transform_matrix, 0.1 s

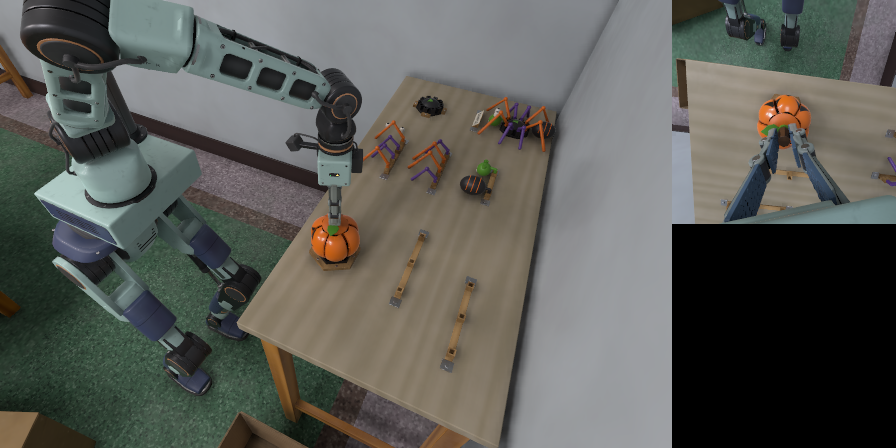R 483 147 943, 0 0 -100, -39 92 0, 19. Base. Camera 720 -367 1569, -27 59 -76, 90 43 1
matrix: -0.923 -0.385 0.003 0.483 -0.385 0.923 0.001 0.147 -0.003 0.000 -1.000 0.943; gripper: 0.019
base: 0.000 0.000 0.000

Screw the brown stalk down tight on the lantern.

matrix: -0.964 -0.266 0.002 0.483 -0.266 0.964 0.006 0.147 -0.003 0.005 -1.000 0.943; gripper: 0.009
